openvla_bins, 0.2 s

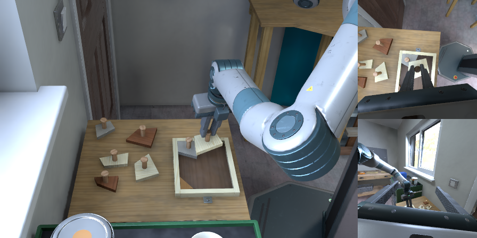R 194 -465 1133, -45 61 -66, -89 -24 39, 128. L 86 36 1151, -12 56 82, 96 -15 24, 20. Camera 858, 3 -78 -63

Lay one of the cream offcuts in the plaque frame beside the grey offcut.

128 128 128 128 128 128 255 136 134 143 127 152 147 0
